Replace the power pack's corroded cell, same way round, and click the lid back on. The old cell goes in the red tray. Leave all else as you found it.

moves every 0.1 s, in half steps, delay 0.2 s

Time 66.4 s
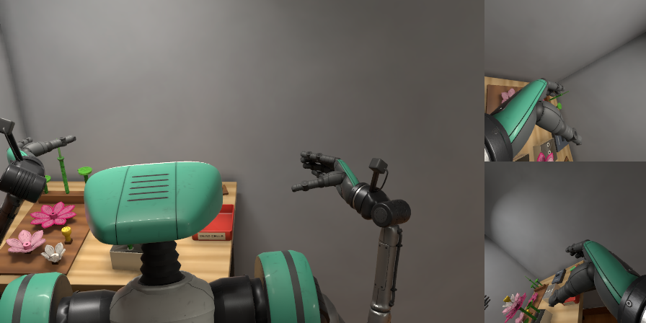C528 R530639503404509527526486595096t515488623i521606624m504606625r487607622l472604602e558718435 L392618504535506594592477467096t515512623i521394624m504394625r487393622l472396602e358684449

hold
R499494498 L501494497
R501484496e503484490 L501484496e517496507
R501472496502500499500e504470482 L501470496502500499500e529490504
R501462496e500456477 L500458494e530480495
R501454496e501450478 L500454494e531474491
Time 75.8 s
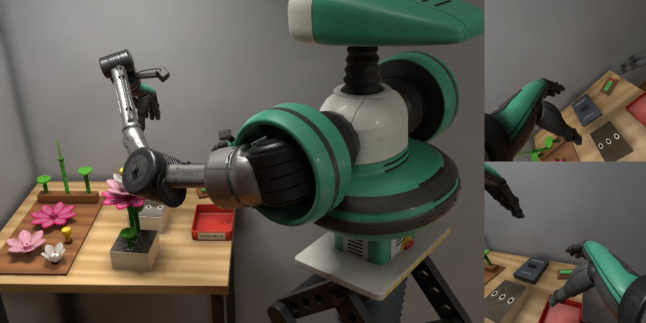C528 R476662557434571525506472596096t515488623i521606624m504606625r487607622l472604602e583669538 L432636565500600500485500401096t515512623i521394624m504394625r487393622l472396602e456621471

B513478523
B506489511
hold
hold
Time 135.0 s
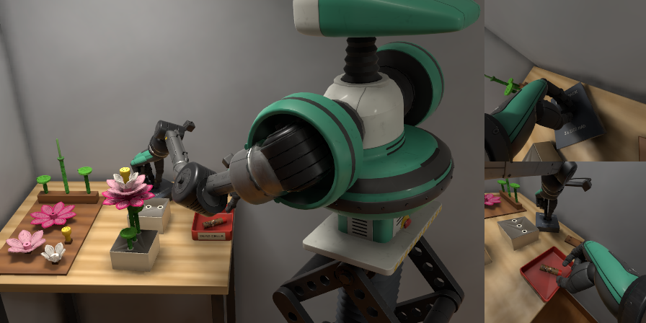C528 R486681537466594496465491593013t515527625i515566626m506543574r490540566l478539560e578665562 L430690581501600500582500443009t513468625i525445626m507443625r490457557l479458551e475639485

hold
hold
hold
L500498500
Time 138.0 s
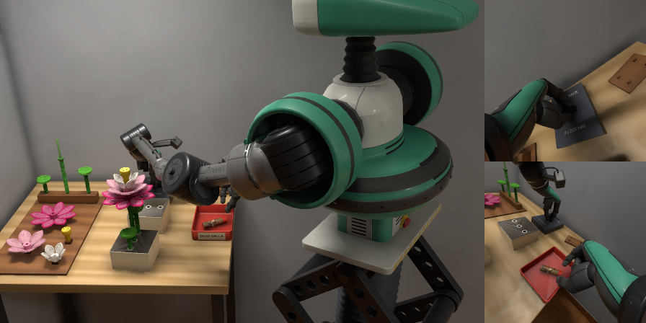C528 R486681537466594496465491593013t515527625i515566626m506543574r490540566l478539560e578664562 L432690582500600500498500400009t513468625i523445626m507443625r490457556l479458551e470632485

L500504500t501491498i500504499m499504499
Lt500499500i500499500m500500501
Lt500501500m500499500
Lt500502500i499498500m500498500
Lt500502500i500498500m500498499
Lt500503500i500497500m500497500
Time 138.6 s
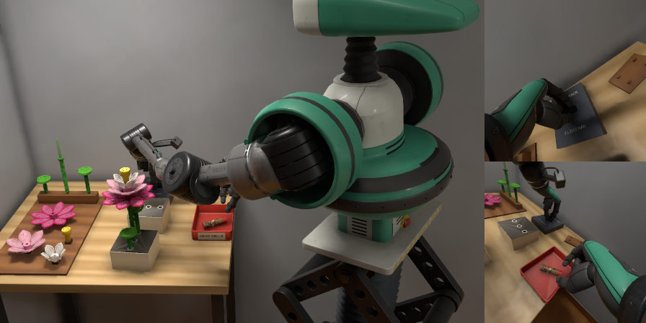C528 R486681537466594496465491593013t515527625i515566626m506543574r490540566l478539560e578664562 L432690582500600500498500400012t513469625i523443626m507442626r490457556l479458551e470632486

Lt501508500i500490500m500492500r500502503l500502502
Lt502514499i500486500m500487500r500501503l501503503
Lt503520499i500484500m500485500r500502506l501502505
Lt503519499r500501504l500501503
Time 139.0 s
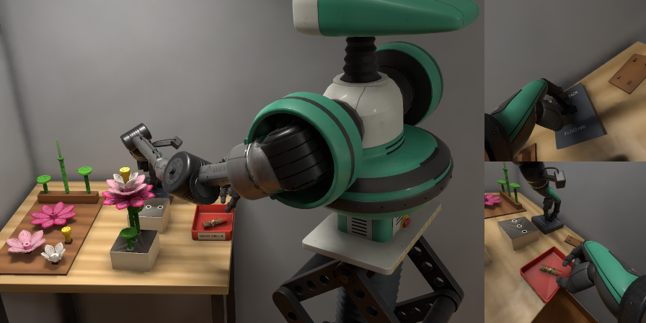C528 R486681537466594496465491593013t515527625i515566626m506543574r490540566l478539560e578664562 L432690582500600500498500400025t513474624i523434626m507434626r490458558l479460553e471632486

Lt502514499l500500502
Lr500500502l500500502
Lt500497500m499497500r500500502
Lt499491501i500499499l500500502
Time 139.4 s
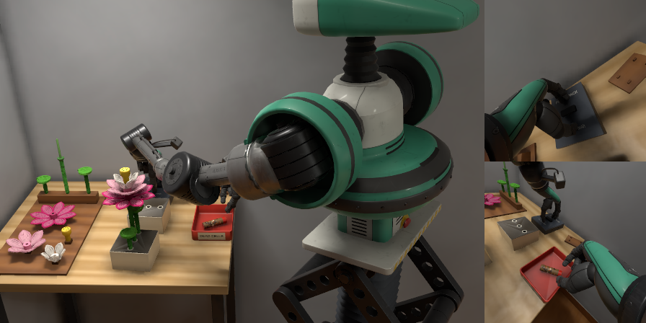C528 R486681537466594496465491593013t515527625i515566626m506543574r490540566l478539560e578664562 L432690582500600500498500400054t516493623i523424626m507425625r490459562l479461556e470633486

Lt499490501r500500502l500500502
Lt499498501r500501502l500500502
L500492500t500493500i500503500m500504499r500501501l501500501
L500472500t500488499i500506500m500507499r500500497l501500498
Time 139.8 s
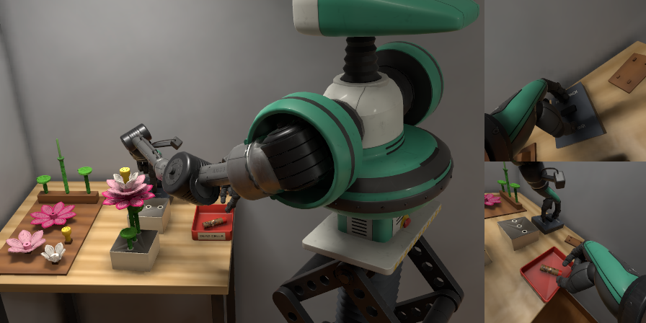C528 R486681537466594496465491593013t515527625i515566626m506543574r490540566l478539560e578664562 L432690581500600500498500400050t516488624i523423625m506422625r490459565l478461559e470632486

L501452497502498499500t501486498i500507499m500508498r500500497
L503442497506494500500t499500500i500497500m501497501r500500501l500500501
L505438490513488500500t499505501r500500502l500500502e477516453
L509432484519484500500
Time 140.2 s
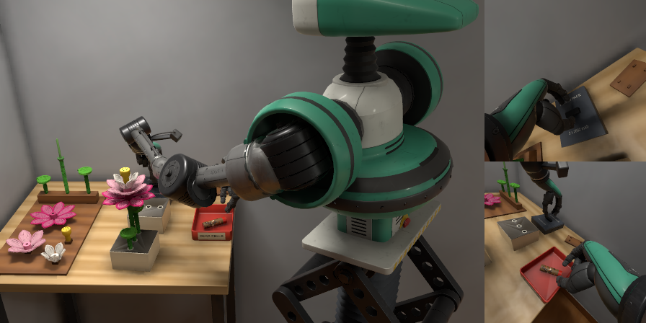C528 R486681537466594496465491593013t515527625i515566626m506543574r490540566l478539560e578664562 L432681581500600502500502400032t516476623i523429624m506429624r490460563l479461557e468633482

L513432476522480501500r500500501
L518434468522480503500
L526442459522480503500
L531456451522480503500
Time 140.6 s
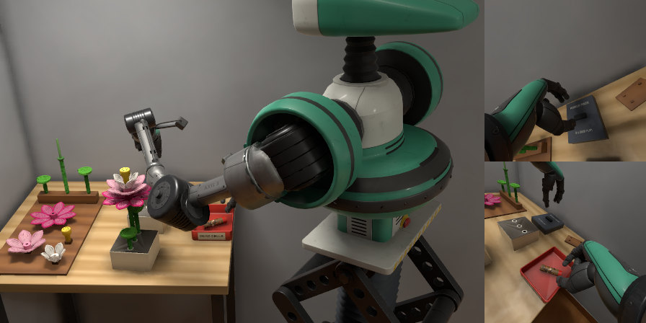C528 R486681537466594496465491593013t515527625i515566626m506543574r490540566l478539560e578664562 L435667577497598518514518403045t515483625i523423625m507423625r490460565l479461559e464640467

L531470451520482503500
L527486458516486503500
L520494472509490501500
L509500488
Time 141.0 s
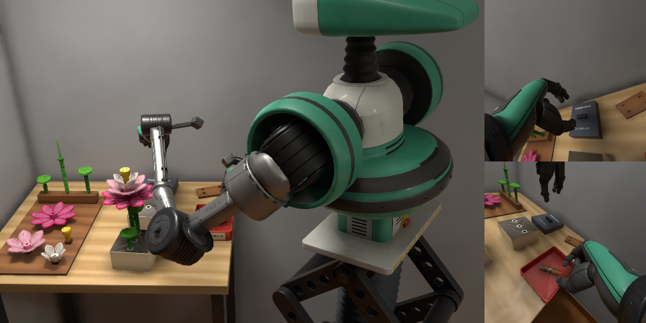C528 R486681537466594496465491593013t515527625i515566626m506543574r490540566l478539560e578664562 L441659568491594532526533409045t515483625i523423625m507423625r490460566l479461559e467648451

hold
hold
hold
Lt505498500i501496501
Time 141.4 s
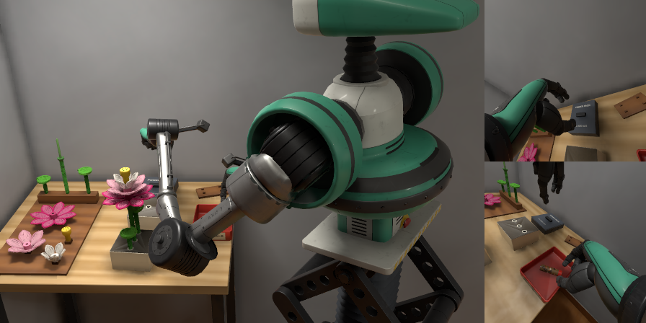C528 R486681537466594496465491593013t515527625i515566626m506543574r490540566l478539560e578664562 L442659566490594533528534410045t515483625i523423625m507423625r490460566l479461559e467649450

Lt530483498i501481499m500489502r500501505l500500501
Lt550461485i502459491m499466501r498491535l500501513
Lt548442468i502443475m498443491r493449554l492479540
Lt520434456i502454474m498444482r492405533l482437538
Lt494447461m498463481r494405498l479423515
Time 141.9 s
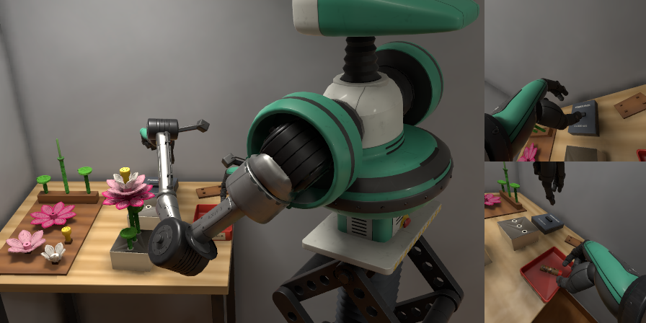C528 R486681537466594496465491593013t515527625i515566626m506543574r490540566l478539560e578664562 L442659566490594532528534410047t555460619i525394622m506401628r490460587l479462567e467649450

Lt485469478i501491491r498441477l487440491
Lt492490492i499501501m500496497l496476487
Lt496506506i493522519m499522513r500503502l501495496
Lt494521513i489555530m499569514r502549521l502517509
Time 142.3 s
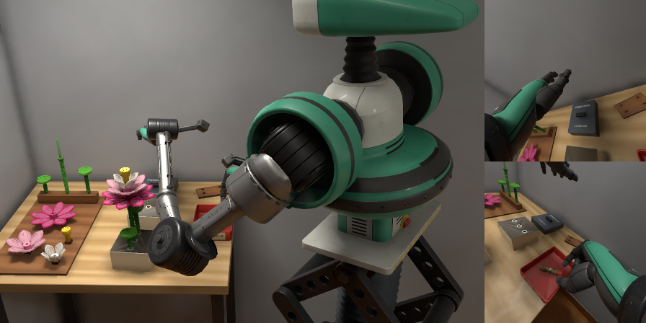C528 R486681537466594496465491593013t515527625i515566626m506543574r490540566l478539560e578664562 L442659566490594533528534410028t560398575i527358598m504354609r482358601l459385593e467649450

Lt483535513i492582523m501596481r506592502l511558508
Lt471544502i497571509m503577454r507591464l516575479
Lt471537494i500540498m503536454r505554451l514557460
Lt480525495i501514497m501507477r502515466l509522465
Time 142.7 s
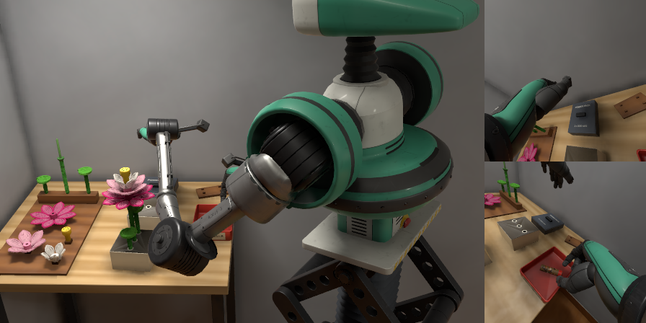C528 R486681537466594496465491593013t515527625i515566626m506543574r490540566l478539560e578664562 L442659566490594532528534410000t547423588i516423629m504439611r486428615l467422603e467649450

Lt491511497i500503499m500501492l504502483
Lt496505498i500503499m500500497r500500494l501500494
L502510506501498502500t497502497i501504499r500500495
L502530516499492503500i501504499
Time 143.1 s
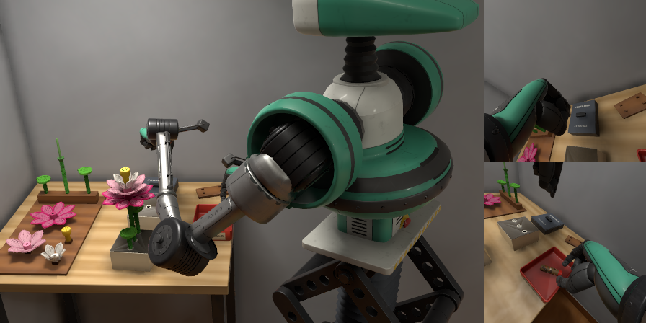C528 R486681537466594496465491593013t515527625i515566626m506543574r490540566l478539560e578664562 L442659566490594533528534410000t523454583i517449625m506456575r490460571l478462562e467649450

L501548527499486503500t499501499i501504499
L503560533499482503500i500501500
L504566535498482505500
L503566537498482505500
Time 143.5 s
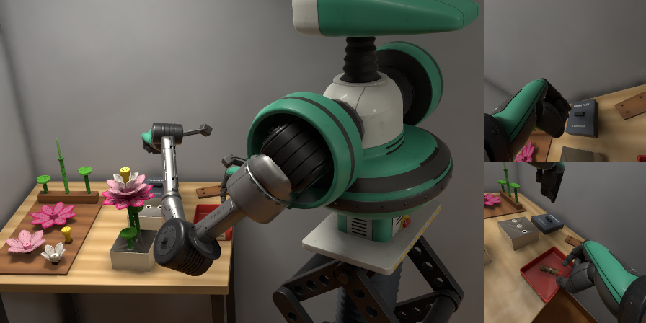C528 R486681537466594496465491593013t515527625i515566626m506543574r490540566l478539560e578664562 L442667570487594531533534412000t521456580i518453624m506456574r490460566l478462560e472653454

L503562533499482504500
L502556529499484504500
L501544521499488503500
L500530511
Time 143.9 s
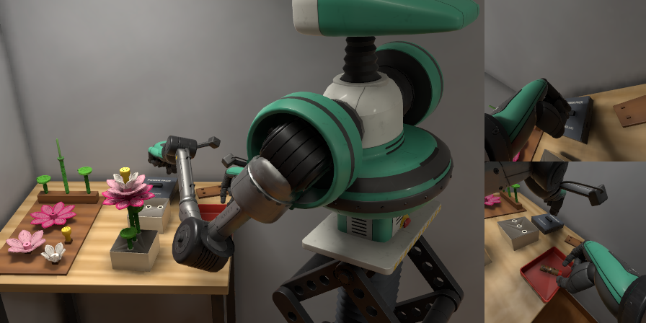C528 R486681537466594496465491593013t515527625i515566626m506543574r490540566l478539560e578664562 L443681578480594527544534416000t521456580i517452624m506456574r490460566l478462560e479657462

L497522503
L496520499
L497518499
L497516499
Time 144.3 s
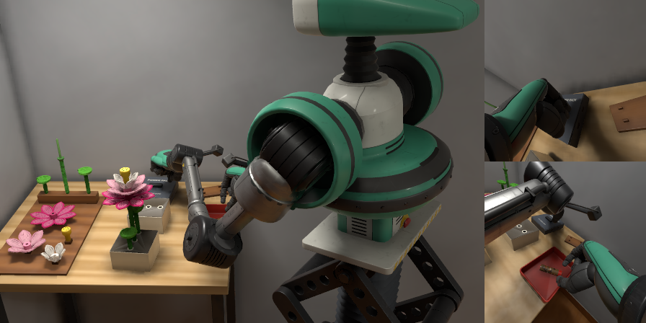C528 R486681537466594496465491593013t515527625i515566626m506543574r490540566l478539560e578664562 L442688580479594526546533418000t521456580i517452624m506456574r490460566l478462560e481657464

L496514501
L496512501
L498512501
L497516499i500499500
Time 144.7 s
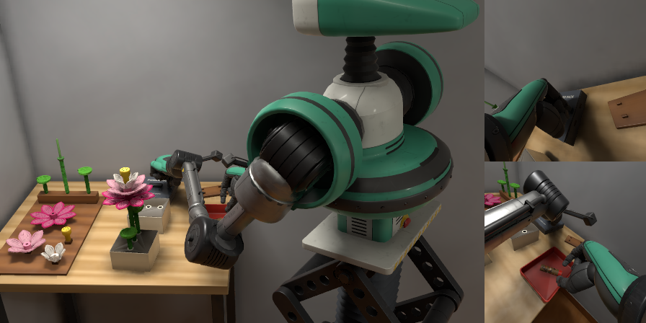C528 R486681537466594496465491593013t515527625i515566626m506543574r490540566l478539560e578664562 L442691580478594526546534418000t521456580i518453624m506456574r490460566l478462560e482658464

L497520499i499498501
hold
hold
Li499497501
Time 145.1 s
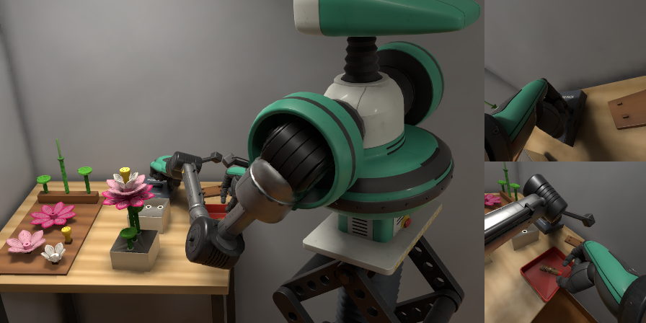C528 R486681537466594496465491593013t515527625i515566626m506543574r490540566l478539560e578664562 L442691580478594528546535418000t521456580i517454624m506456574r490460566l478462560e482658464

Li499498501
hold
Li499497501
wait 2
L496522499i499496501
L496526499
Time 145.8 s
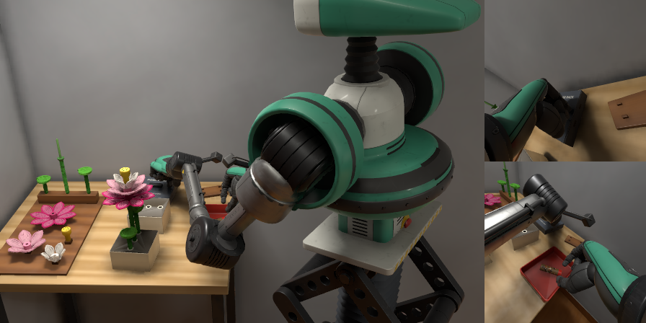C528 R486681537466594496465491593013t515527625i515566626m506543574r490540566l478539560e578664562 L442691580478594528546535418000t521456580i517453624m506456574r490460566l478462560e482658464

L497528499
L497530499
Li499495502
hold
Li499494502
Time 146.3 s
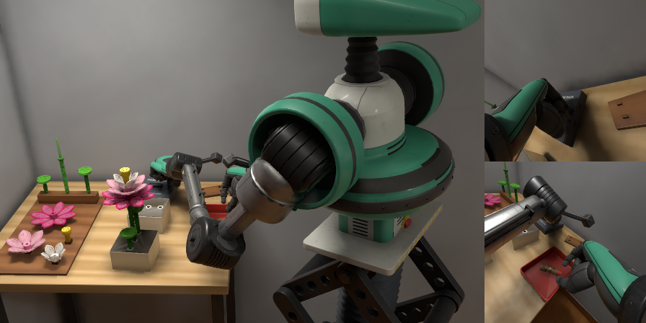C528 R486681537465594496465491593013t515527625i515566626m506543574r490540566l478539560e578664562 L442691580478593528546536419000t521456580i518454624m506456574r490460566l478462560e482658464

Li499494502
hold
Li499493502
L497528499
L497516499
L499500498
L499484498i499493502
L503466497e485492495
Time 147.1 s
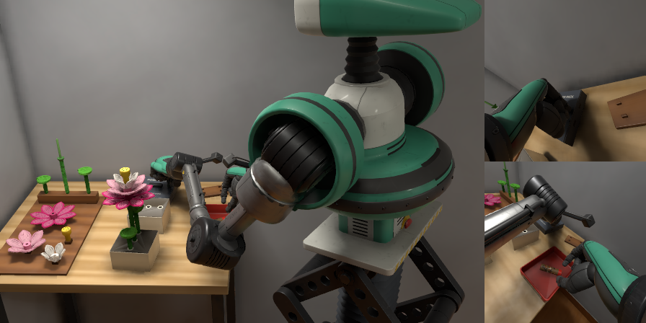C528 R486681537466594496465491593013t515527625i515566626m506543574r490540566l478539560e578665562 L442691580478594527546535418000t521456580i517452625m506456574r490460566l478462560e482658464

L509446488i499500500e474486488
L511434477497500499500i500504499
L511426473497502497500i501504499
L511426473497502497500
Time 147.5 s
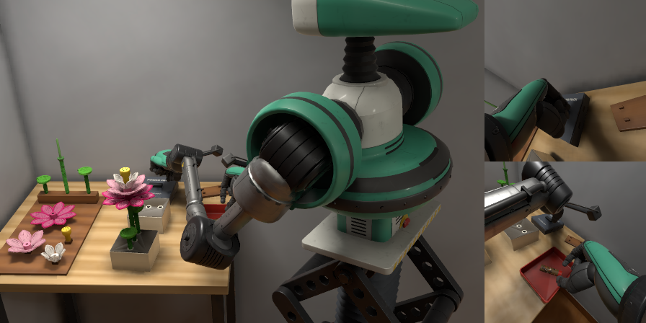C528 R486681537466594496465491593013t515527625i515566626m506543574r490540566l478539560e578664562 L443682578478594526547534418000t521456580i516448626m506456574r490460566l478462560e478656461

L509434478499500496500i500501500
L508448482499500496500i500501500
L504470488
hold
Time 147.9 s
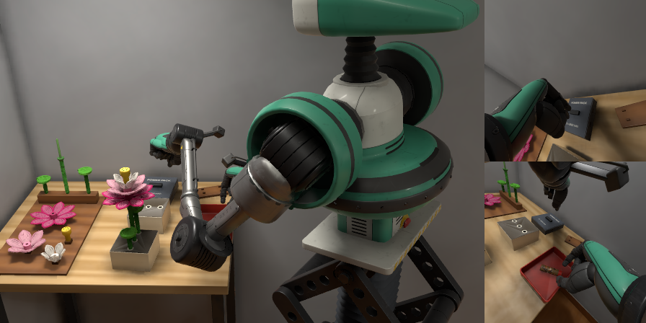C528 R486681537466594496465491593013t515527625i515566626m506543574r490540566l478539560e578664562 L445668573481595525547532418000t521456580i517452625m506456574r490460566l478462560e475654459

hold
hold
L487518511501492497500
L469536520505484496500
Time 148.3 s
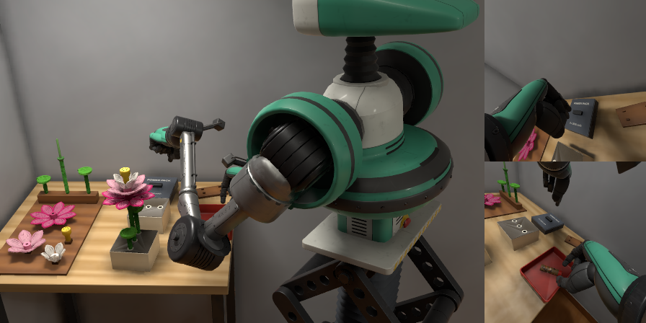C528 R486681537466594496465491593013t515527625i515566626m506543574r490540566l478539560e578664562 L445665572481595525547531417000t521456580i517453624m506456574r490460566l478462560e474654459

L458550526506478494500e509502520
L457556528508474493500e499492522
L455556529511474494500e504492528
L458552526509476495500
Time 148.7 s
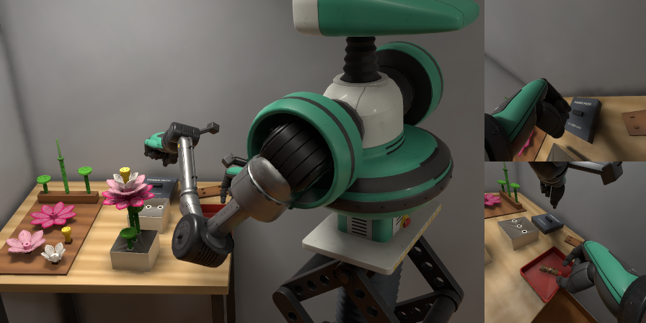C528 R486681537466594496465491593013t515527625i515566626m506543574r490540566l478539560e578665562 L439674576482595525558531425000t521456580i517453624m506456574r490460566l478462560e476654464

L472540516505484496500
L486528509504492499500
L495522504503496501500
L498520501
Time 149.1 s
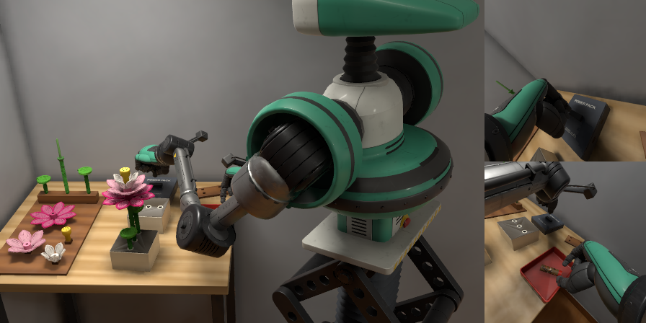C528 R486681537466594496465491593013t515527625i515566626m506543574r490540566l478539560e578664562 L431684581482594527569532436000t521456580i517453624m506456574r490460566l478462560e478653469

L500518500
L500516500
L500516500
L500516500
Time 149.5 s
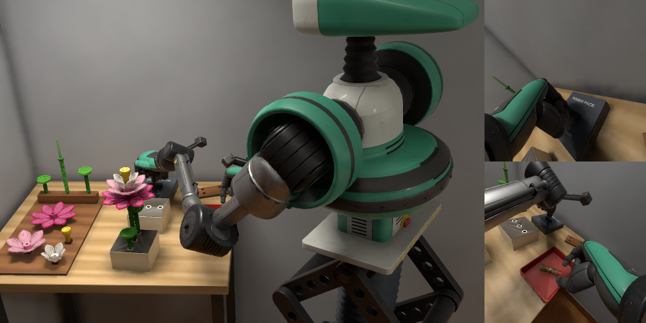C528 R486681537466594496465491593013t515527625i515566626m506543574r490540566l478539560e578664562 L431688581481594528570533437000t521456580i517453624m506456574r490460566l478462560e479654469

L502524499
L502530499i500498501
L499536498i500497501
L500540500
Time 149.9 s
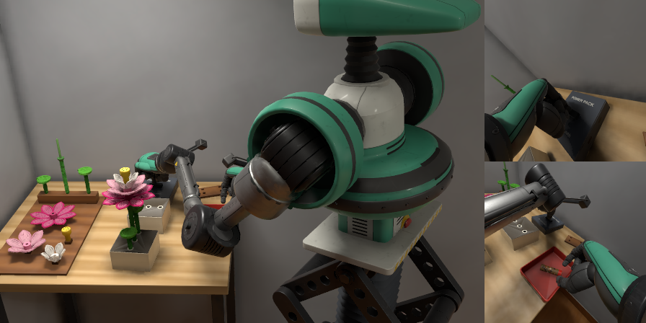C528 R486681537465594496465491593013t515527625i515566626m506543574r490540566l478539560e578664562 L431688581480594529569535437000t521456580i517454624m506456574r490460566l478462560e480654469

L500542500i499497501
hold
hold
Li499497501
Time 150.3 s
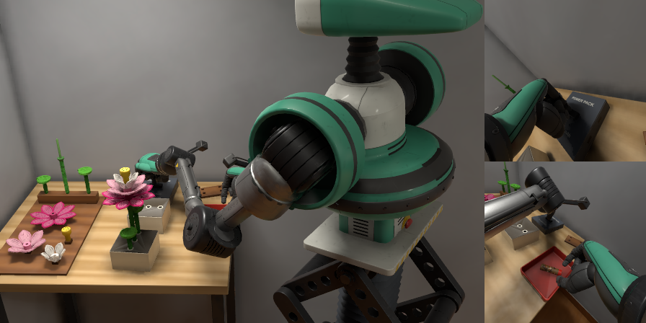C528 R487681537465594496465491593013t515527625i515566626m506543574r490540566l478539560e579664562 L431689581479593530569536437000t521456580i517453624m506456574r490460566l478462560e480654469

Li499496501
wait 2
Li499495502
hold
L500546500
L498554501
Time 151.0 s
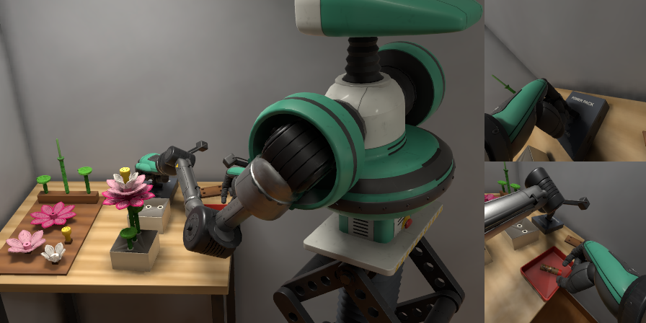C528 R487681537465594496465491593013t515527625i515566626m506543574r490540566l478539560e578664562 L431689581479593530569536437000t521456580i517453624m506456574r490460566l478462560e480654469

hold
L496506506499500498500
hold
L492506507500500500500
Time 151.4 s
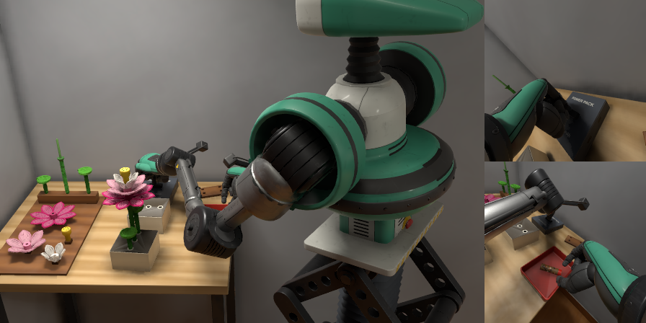C528 R487681536465594496465491593013t515527625i515566626m506543574r490540566l478539560e579664562 L431689581479593531569536437000t521456580i517452624m506456574r490460566l478462560e480655469

L500506500i500499500
hold
Li499497501
L499494498i500501500
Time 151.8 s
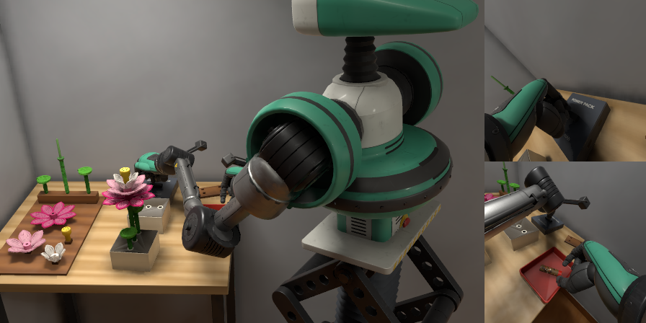C528 R486681537466594496465491593013t515527625i515566626m506543574r490540566l478539560e578664562 L430689582479593531569537437000t521456580i517450625m506456574r490460566l478462560e480655469

L502474495
L514452486497502499500
L531438474494506500500i500502499e477494472
L542434464492508501500e475494466
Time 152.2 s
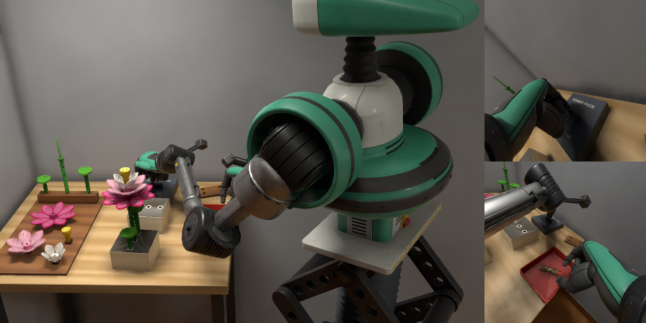C528 R486681537466594496465491593013t515527625i515566626m506543574r490540566l478539560e578664562 L431685581479593530569536437000t521456580i517450625m506456574r490460566l478462560e480655468

L548434462491508499500e480496469
L545440465491506499500i500501500
L538448469493506498500i500500501
L524464479495504498500
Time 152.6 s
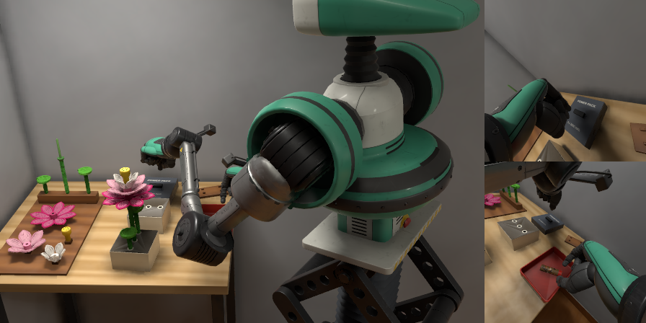C528 R486681537466594496465491593013t515527625i515566626m506543574r490540566l478539560e578664562 L440671574480594527566533432000t521456580i517452624m506456574r490460566l478462560e475654461

L512484491497502499500
hold
hold
hold
